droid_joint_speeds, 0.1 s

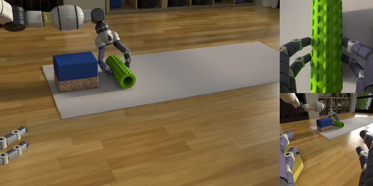R joints -3 34 -5 131 108 -57 13, 448 -119 254, 15 99 -7, 99 -16 -3, 202, tips 29 -117 235, 29 116 235, -29 116 235, -29 -116 235. L joints 32 54 7 71 78 -75 -1, 778 846 71, 42 -32 -85, -87 -42 -28, 89, tips 29 58 235, 29 -57 235, -29 -59 234, -29 60 234. Torso joints 43. Camera 954 -978 924, -2 87 -49, 100 5 5

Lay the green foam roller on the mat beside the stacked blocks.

[0.00, 0.00, 0.00, 0.00, 0.00, 0.00, 0.00, 0.00, 0.000, 0.000, 0.000, 0.000, 0.000, 0.000, 0.000, 0.000, 0.000, 0.000, 0.000, 0.000, 0.02, -0.02, -0.02, -0.03, -0.01, 0.02, -0.03, 0.63, 0.000, 0.000, 0.000, 0.000, 0.000, 0.000, 0.000, 0.000, 0.000, 0.000, 0.000, 0.000, 0.000]
